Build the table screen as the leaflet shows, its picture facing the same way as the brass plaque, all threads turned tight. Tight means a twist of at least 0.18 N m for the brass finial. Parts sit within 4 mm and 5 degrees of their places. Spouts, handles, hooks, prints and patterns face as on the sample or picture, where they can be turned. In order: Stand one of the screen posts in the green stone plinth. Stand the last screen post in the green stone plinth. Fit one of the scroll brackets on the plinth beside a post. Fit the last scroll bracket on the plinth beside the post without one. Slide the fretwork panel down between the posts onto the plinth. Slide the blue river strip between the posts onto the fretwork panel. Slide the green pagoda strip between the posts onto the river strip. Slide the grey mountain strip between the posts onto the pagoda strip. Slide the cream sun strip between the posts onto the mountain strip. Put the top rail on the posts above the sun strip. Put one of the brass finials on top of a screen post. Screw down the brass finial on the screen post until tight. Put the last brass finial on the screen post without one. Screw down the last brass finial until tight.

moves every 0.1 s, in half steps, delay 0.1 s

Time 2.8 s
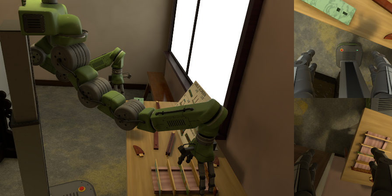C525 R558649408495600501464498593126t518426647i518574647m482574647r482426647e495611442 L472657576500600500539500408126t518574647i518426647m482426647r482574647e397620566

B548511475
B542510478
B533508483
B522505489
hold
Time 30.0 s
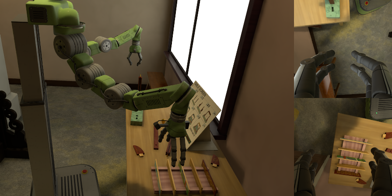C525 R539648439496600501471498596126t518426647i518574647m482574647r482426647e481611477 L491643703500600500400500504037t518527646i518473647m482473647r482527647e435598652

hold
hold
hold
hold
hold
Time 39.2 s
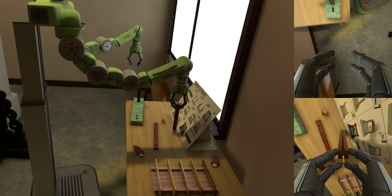C525 R561655554500600499597500474019t518483646i518518647m482510645r482490645e489613534 L491643703500600500400500504037t518527646i518473647m482473647r482527647e435598652

R501500514
hold
hold
hold
R497500496t500513495i500480492m500489495r500511495
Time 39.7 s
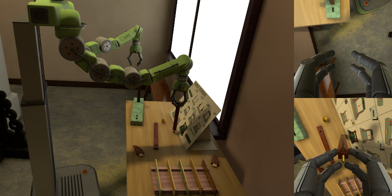C525 R562655559500600500597500474019t518483646i518518647m482510645r482490645e490611537 L491643703500600500400500504037t518527646i518473647m482473647r482527647e435598652

Rt500524488i500465481m500474484r500526484
Rt500534480i500453468m500464473r500536473
Ri500454468m500467475r500533475
Ri500453467
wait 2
R497484496
R496472498
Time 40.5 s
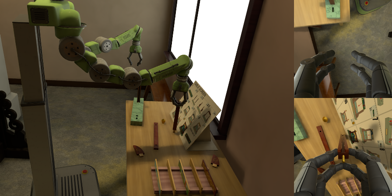C525 R562655559500600500597500474016t518485646i518517646m482505641r482495641e490611537 L491643703500600500400500504037t518527646i518473647m482473647r482527647e435598652

R488466500
R473468503500498500500
R448468508499494502500
R426466519499492502500
R415460531497492501500
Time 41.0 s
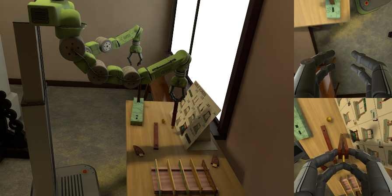C525 R557648560500600499597500476016t518485646i518517646m482505641r482495641e487610537 L491643703500600500400500504037t518527646i518473647m482473647r482527647e435598652

R413456542497490501500
R413458551496488503500
R415466556496488503500
R416476559496488503500
R416484559496488503500
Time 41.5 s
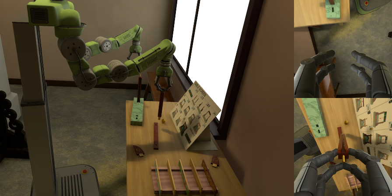C525 R535638571501600497599499485016t518485646i518517646m482505641r482495641e470603540 L491643703500600500400500504037t518527646i518473647m482473647r482527647e435598652

R412492557497490501500e447476514 Le504502502
R410500556499490502500
R409508553499490502500
R413514546499492502500
R432516536499494502500
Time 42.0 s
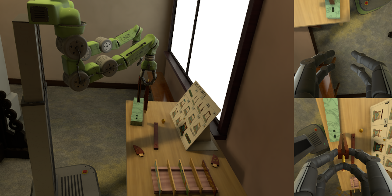C525 R513637586501600494600499495016t518485646i518517646m482505641r482495641e455600543 L491643703500600500400500504037t518527646i518473647m482473647r482527647e435599652

R454520522499496502500
R476524510
R491526500
R497516496
hold
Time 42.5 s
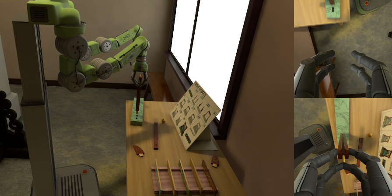C525 R502643592501600493600499498016t518485646i518517646m482505641r482495641e450605544 L491643703500600500400500504037t518527646i518473647m482473647r482527647e435599652

hold
hold
hold
R501502498498500499500
R500504500494500499500
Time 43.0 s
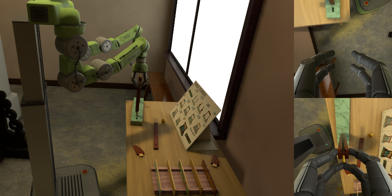C525 R502644592500600494600499498016t518485646i518517646m482505641r482495641e450606544 L491643703500600500400500504037t518527646i518473647m482473647r482527647e435599652

R500504500
hold
hold
hold
hold
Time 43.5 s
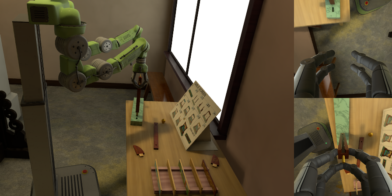C525 R502645593501600491600499498016t518485646i518517646m482505641r482495641e450606545 L491643703500600500400500504037t518527646i518473647m482473647r482527647e435599652

hold
hold
R498498495
hold
hold
